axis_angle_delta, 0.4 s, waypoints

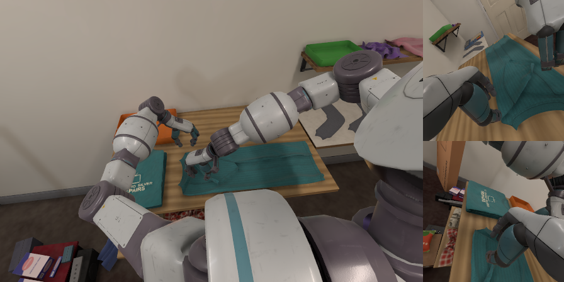R 545 275 894, 1 -1 -100, 46 89 -1, 38, tips 21 29 153, 30 87 154, 6 87 155. L 747 332 898, 1 1 -100, -9 100 1, 38, tips 22 -29 153, 30 -87 155, 6 -87 154. Base. Camera -22 224 1660, 71 -2 -71, -9 -99 -6

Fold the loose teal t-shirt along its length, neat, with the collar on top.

right position: -0.3 5.2 -3.2; rotation: 0.01 0.01 1.00 27.9; gripper: 3.8; thumb: 0.0 0.0 0.0; index: 0.0 0.0 0.0; middle: 0.0 0.0 0.0
left position: 0.7 0.1 -3.3; rotation: 0.13 -0.01 -0.99 5.5; gripper: 3.9; thumb: 0.0 0.0 0.0; index: 0.0 0.0 0.0; middle: 0.0 0.1 0.0
base: 0.0 0.0 0.0
